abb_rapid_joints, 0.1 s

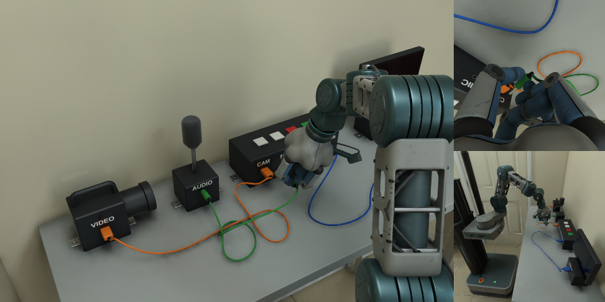R joints -57 84 21 103 -25 46 -102, 567 55 85, 25 21 -95, -13 97 19, 4, tips 0 -23 160, -15 0 129, 0 0 148, 22 0 96. Torso joints 512. Base. Camera -98 526 785, 72 -34 -60, -44 -90 -2
MoveAbsJ [-57.2,83.7,20.6,102.9,-25.5,46.0,-102.2], vmax, fine, tool0;
g_MoveTo 4.1;
Set_thumb [0.0,-23.4,160.2];
Set_index [-15.4,0.0,128.9];
Set_middle [0.0,-0.3,147.8];
Set_ring [22.5,0.0,96.5];
Set_torso [511.9];
Set_base [0.0,0.0,0.0];

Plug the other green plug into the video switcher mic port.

MoveAbsJ [-55.2,85.3,27.1,97.2,-25.3,47.3,-98.6], vmax, fine, tool0;
g_MoveTo 0.0;
Set_thumb [0.0,-10.5,154.9];
Set_index [-18.2,0.0,127.1];
Set_middle [0.0,-10.7,139.9];
Set_ring [23.4,0.0,98.3];
Set_base [-0.1,0.0,0.0];
